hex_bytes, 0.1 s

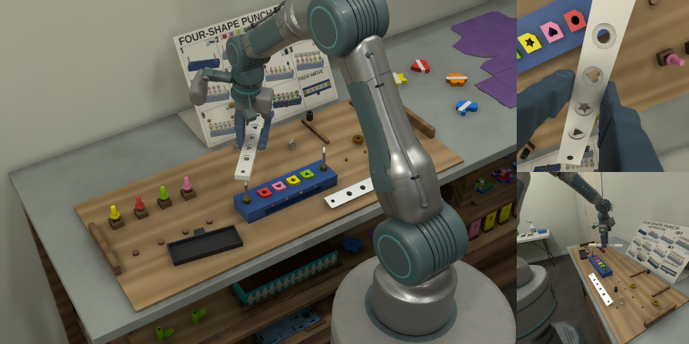R -72 1031 1333, -9 100 1, -98 -9 16, 33. Base. Camera 1174, -2 65 76, 100 4 0

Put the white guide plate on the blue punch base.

7C57507E18077C0A45BC4800800800
